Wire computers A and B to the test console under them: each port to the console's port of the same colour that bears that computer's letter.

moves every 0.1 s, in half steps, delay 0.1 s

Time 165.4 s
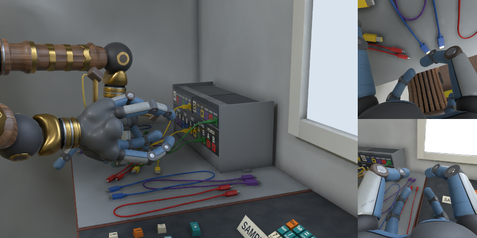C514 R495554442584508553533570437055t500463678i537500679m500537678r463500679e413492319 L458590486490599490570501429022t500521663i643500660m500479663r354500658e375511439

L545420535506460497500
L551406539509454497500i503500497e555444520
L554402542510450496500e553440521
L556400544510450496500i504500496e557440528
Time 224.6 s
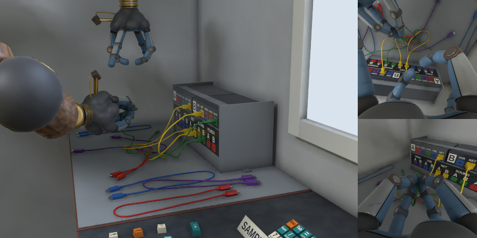C514 R463566538555513582554569452001t500488679i510501679m500509680r491501680e449530380 L466531560500600500404500527021t500520662i646500658m500480663r354500657e409441471

R526536481506568494500 L515582472501496499500e521544510
R533538485506568494500 L512574478501496499500e520538512
R544542494504556496500 L507556482500496500500e519532515
R559544504503538497500 L506536486
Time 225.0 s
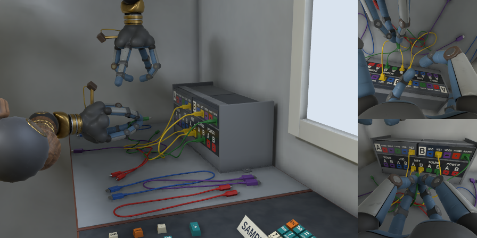C514 R471573534588508548529570435001t500488679i510501679m500509680r491502680e435555398 L469547554500600500403500523021t500520662i646500657m500480663r354500657e411449468

R572544511501522499500 L502520490
R575540517 L499508493
R568538518
R559538515
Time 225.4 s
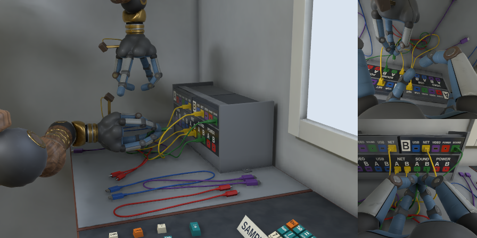C514 R486583536595506530517570431001t500488679i510501679m500509680r491502680e430561410 L470552552500600500402500522021t500520662i646500657m500480663r354500657e411452467

R545534512
R532528511
R518518505
hold
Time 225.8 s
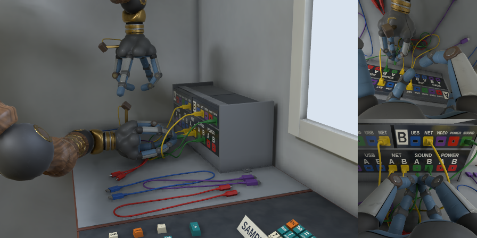C514 R497590539595506530517570431001t500488679i510501679m500509680r491502680e432560415 L470552552500600500402500522021t500520662i646500657m500480663r354500657e411452467

Rt500508495i488499493m500487492r514498492
R499500496t500508496i489499494
hold
R511500500500496500500
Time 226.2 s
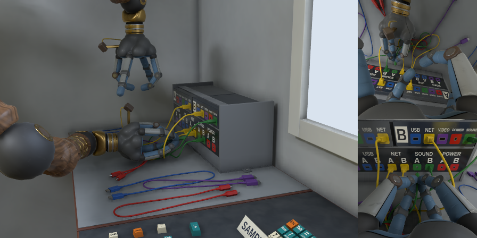C514 R498591540595507531517570431001t500488679i510501679m500509680r491502680e432560415 L470552552500600500402500522021t500520662i646500657m500480663r354500657e411452467

R525500503500492503500
R534500504500492503500
R531498503500492503500
R521498502500494503500
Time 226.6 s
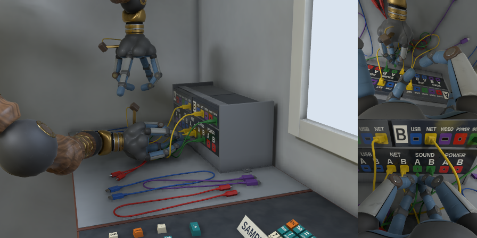C514 R502591541594508534519571432001t500488679i510501679m500509680r491502680e434557414 L470552552500600500402500522021t500520662i646500657m500480663r354500657e411452467

R514500500
R511500500
R510500499
R508500500
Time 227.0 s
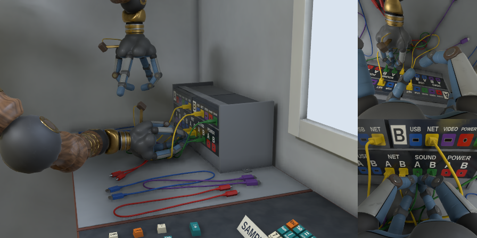C514 R506591542593509537520571432001t500488679i510501679m500509680r491502680e436556414 L470552552500600500402500522021t500520662i646500657m500480663r354500657e411452467

R508500500
R507500499t500509494i487499492m500486491r515498491
R504500499t500510494i485499491m500484490r517498490
Rt500511493i484499490m500483489r518498489
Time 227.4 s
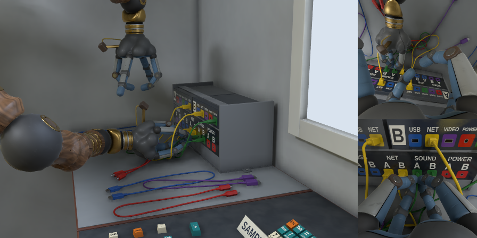C514 R508590542593509537520571432001t500488679i510501679m500509680r491502680e436555414 L470552552500600500402500522021t500520662i646500657m500480663r354500657e411452467

Rt500511494i484499491
hold
Rt500512493i482499489m500481488r520498488
R506500500t500518489i474499483m500473481r528498481
R511500500t500521487i471499480m500470478r532498478
